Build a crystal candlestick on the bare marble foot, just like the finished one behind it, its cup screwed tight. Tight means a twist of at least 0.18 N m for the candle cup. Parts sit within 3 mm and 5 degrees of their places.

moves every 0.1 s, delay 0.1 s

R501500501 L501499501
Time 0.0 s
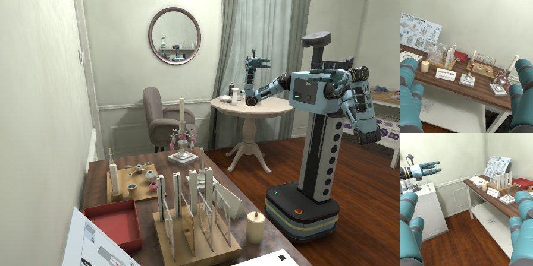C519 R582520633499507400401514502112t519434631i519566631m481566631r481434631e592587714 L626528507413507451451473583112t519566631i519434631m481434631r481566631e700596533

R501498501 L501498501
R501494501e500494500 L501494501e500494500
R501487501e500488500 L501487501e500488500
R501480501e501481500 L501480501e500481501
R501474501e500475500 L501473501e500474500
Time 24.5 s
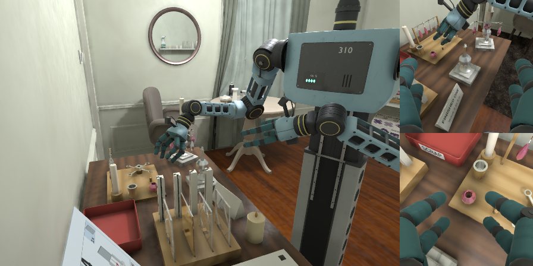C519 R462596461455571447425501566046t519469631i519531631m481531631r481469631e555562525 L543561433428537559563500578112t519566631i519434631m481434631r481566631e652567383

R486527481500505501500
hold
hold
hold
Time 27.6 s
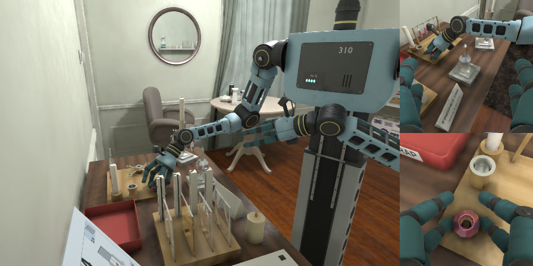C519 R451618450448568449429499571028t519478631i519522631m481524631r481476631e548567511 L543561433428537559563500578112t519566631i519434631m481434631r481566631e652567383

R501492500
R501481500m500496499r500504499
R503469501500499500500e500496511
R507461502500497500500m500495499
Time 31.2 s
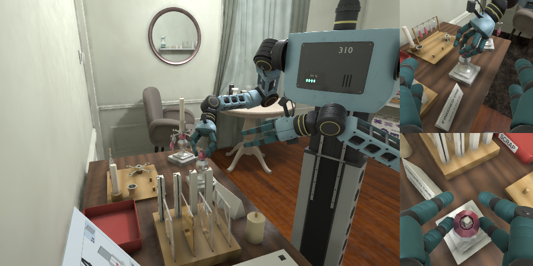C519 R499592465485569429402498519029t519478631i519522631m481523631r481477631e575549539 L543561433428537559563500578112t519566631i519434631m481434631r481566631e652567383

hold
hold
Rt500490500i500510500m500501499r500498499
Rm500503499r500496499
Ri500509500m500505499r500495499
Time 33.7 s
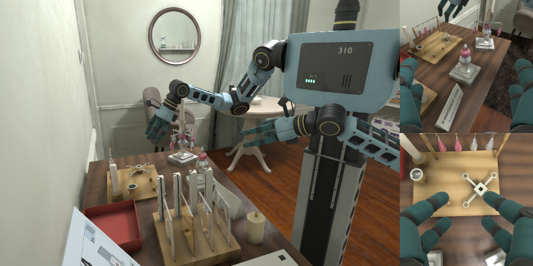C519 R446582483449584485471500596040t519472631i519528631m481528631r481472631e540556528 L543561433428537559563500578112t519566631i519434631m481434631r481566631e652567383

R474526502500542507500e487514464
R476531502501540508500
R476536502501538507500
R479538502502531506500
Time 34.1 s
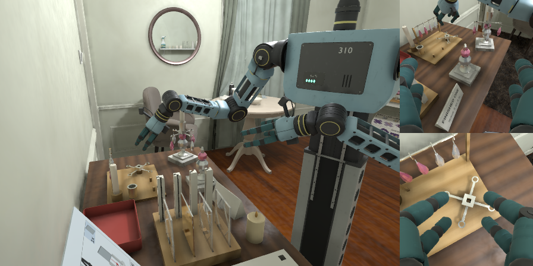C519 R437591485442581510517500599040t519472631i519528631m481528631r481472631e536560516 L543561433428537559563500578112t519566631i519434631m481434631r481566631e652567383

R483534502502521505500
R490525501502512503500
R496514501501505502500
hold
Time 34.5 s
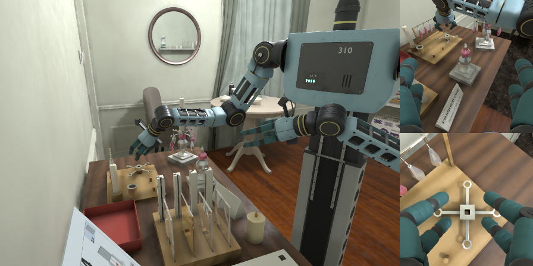C519 R431603486443578526541500591040t519472631i519528631m481528631r481472631e532563505 L543561433428537559563500578112t519566631i519434631m481434631r481566631e652567383

R501501500
hold
hold
R497509502
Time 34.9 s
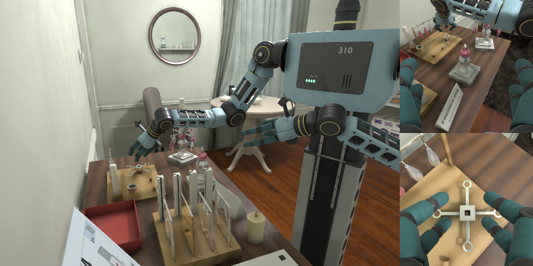C519 R431603486443578526541500591040t519472631i519528631m481528631r481472631e532563504 L543561433428537559563500578112t519566631i519434631m481434631r481566631e652567383

R494518505500500501500
R492525506e495498499
R492525506e494497498
R494521504
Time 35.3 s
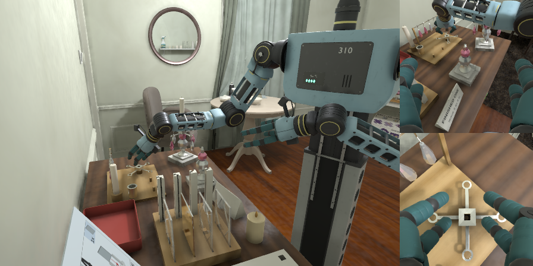C519 R429609487443578526541500591040t519472631i519528631m481528631r481472631e531562504 L543561433428537559563500578112t519566631i519434631m481434631r481566631e652567383

R496516503
R499509501
hold
hold
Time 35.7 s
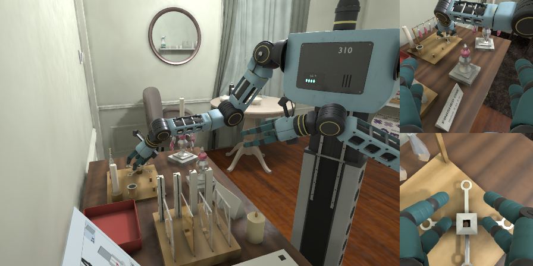C519 R427614488442577526541500591040t519472631i519528631m481528631r481472631e529562503 L543561433428537559563500578112t519566631i519434631m481434631r481566631e652567383

hold
Rt500505500i500495500m500495500r500505500
R501499500
Rt500505500i500495500m500495500r500505500
Rt500505500i500495500m500495500r500505500
Rt500505500i500495500m500495500r500505500
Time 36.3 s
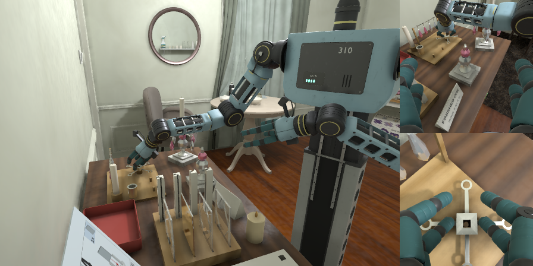C519 R427615488442577526541500591031t519477631i519524631m481523631r481477631e529562503 L543561433428537559563500578112t519566631i519434631m481434631r481566631e652567383

Rt500504499i500494498m500494498r500506498
Rt500510496i500483494m500483494r500517494
Rt500516493i500475488m500473488r500527488
Rt500513495i500479491m500475490r500525490
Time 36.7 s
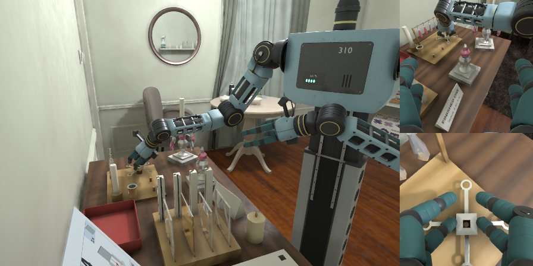C519 R427615488442577526541500591018t519483630i519517630m481520631r481480631e529562503 L543561433428537559563500578112t519566631i519434631m481434631r481566631e652567383

Rt500505498i500491496m500479491r500521491
Rt500490505i500515507m500499501r500500501
hold
Rr500501501
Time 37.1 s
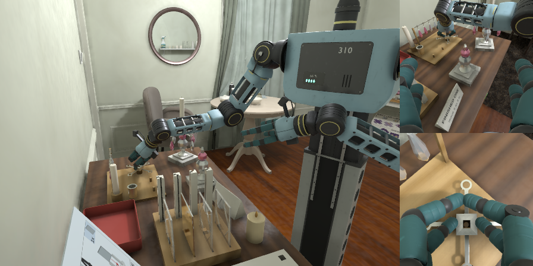C519 R427615488442577526541500591004t519487629i519508627m481520631r481480631e529562503 L543561433428537559563500578112t519566631i519434631m481434631r481566631e652567383

Rm500497500
Rr500503499
R501492500m500496499r500504499
R501480500i500501500
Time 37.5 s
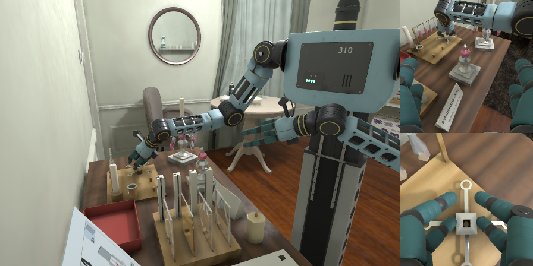C519 R427614488442577526541500591020t519482631i519518631m481521632r481479632e529562503 L543561433428537559563500578112t519566631i519434631m481434631r481566631e652567383

R505469499500495500500m500495499r500504499
R514463497500487500500r500505499
R526464494500477500500
R536467491500467500500m500495498r500505498e532495550
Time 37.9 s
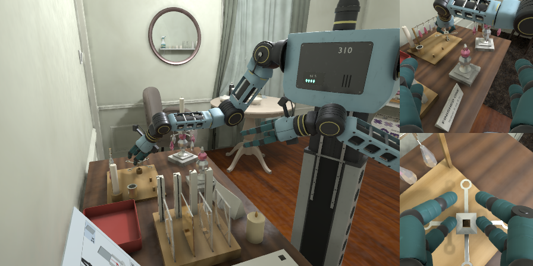C519 R428607487441578523536500593021t519482631i519518631m481520632r481479632e531562506 L543561433428537559563500577112t519566631i519434631m481434631r481566631e652567383

R543470489500461500500m500494498r500506498e535488557
R546473488500457500500e533481559
R547473486500456500500m500494498e530475556
R547473485500455500500r500506498e526469552
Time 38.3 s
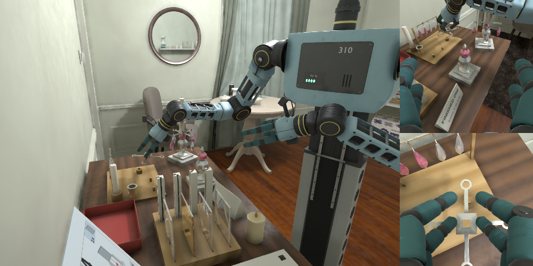C519 R440597484437577499498500600021t519482631i519519631m481520632r481480632e541559523 L543561433428537559563500577112t519566631i519434631m481434631r481566631e652567383

R547473485500455500500m500493498r500507498e521465548
R547473486500455500500
R547473486500455499500
R546472485500455499500r500508498
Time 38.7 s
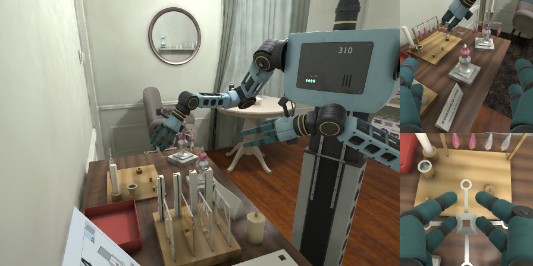C519 R455589479445577470451499587021t519482631i519519631m481520631r481480631e549549539 L543561433428537559563500577112t519566631i519434631m481434631r481566631e652567383

R545472485500455499500m500492498
R545473484499455500500m500492497e504483512
R545474485499455500500r500508497e502493504
R546476484499455500500r500509497e498497501
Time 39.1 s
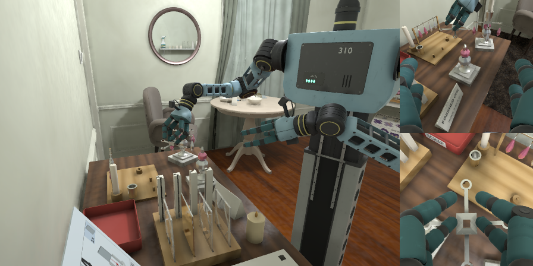C519 R470580474466578448415499553021t519482631i519519631m481520631r481480631e552540547 L543561433428537559563500577112t519566631i519434631m481434631r481566631e652567383

R547479484499455499500m500491497
R547485483500455499500
R546492484500457499500
R543500485500461499500r500509497
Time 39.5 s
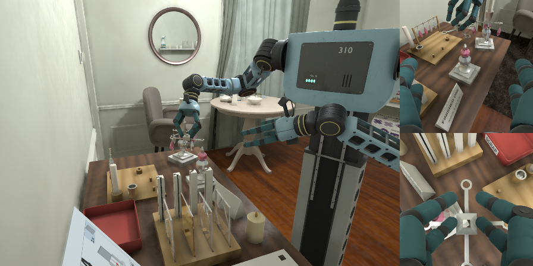C519 R486573469495578438400499507021t519482631i519519631m481520631r481480631e551538548 L543561433428537559563500578112t519566631i519434631m481434631r481566631e652567383

R536508488499468499500m500490497r500510497
R526516491500478499500
R515517495500487500500
R508512498500494500500
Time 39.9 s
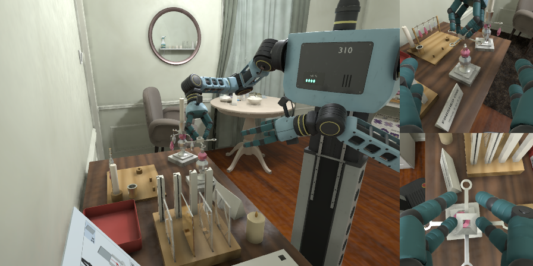C519 R499576465520578441405500467021t519482631i519519631m481520631r481480631e546537547 L543561433428537559563500578112t519566631i519434631m481434631r481566631e652567383

Rm500489497
Rr500511497
hold
Rm500489497
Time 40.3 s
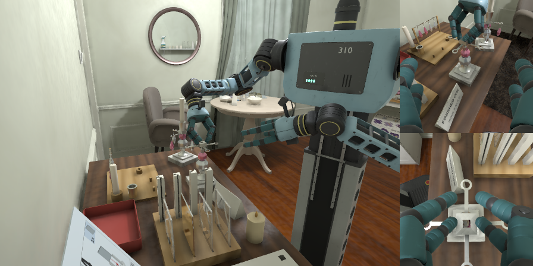C519 R500578465522578441407500464021t519482631i519519631m481520631r481480631e546537547 L543561433428537559563500578112t519566631i519434631m481434631r481566631e652567383

hold
R502501500501500500500m500488497
R502504499502499500500r500512496
R502507499
R502510499
R502511500m500488496
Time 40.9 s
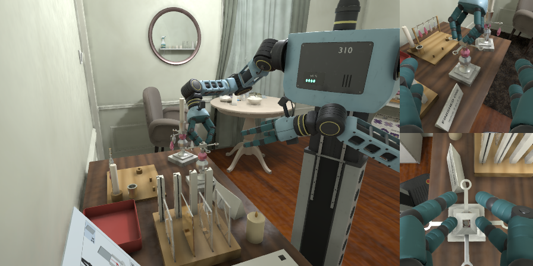C519 R500579465523579442407500464021t519482631i519519631m481520632r481480631e545537547 L543561433428537559563500578112t519566631i519434631m481434631r481566631e652567383

R502512500m500487496r500513496
R502512500
R501511500
R501507500e499498501
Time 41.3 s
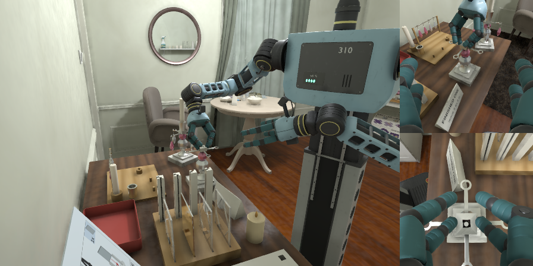C519 R500584465523579443407500463021t519482631i519519631m481520632r481480631e545538547 L543561433428537559563500578112t519566631i519434631m481434631r481566631e652567383

hold
Rr500514496
Rm500487495
Rm500486495r500514495
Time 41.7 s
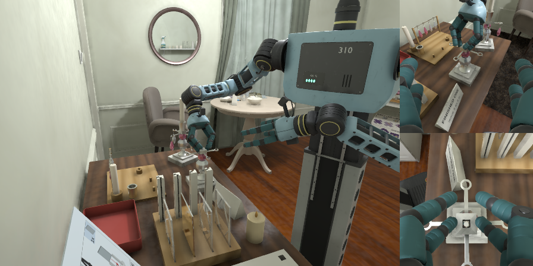C519 R500585465523579443407500463021t519482631i519519631m481519632r481480631e545537547 L543561433428537559563500578112t519566631i519434631m481434631r481566631e652567383

hold
Rt500490500i500510500m500497497r500504497
Rm500499497r500502497
Rm500500497r500500497
Rm500501498r500499498
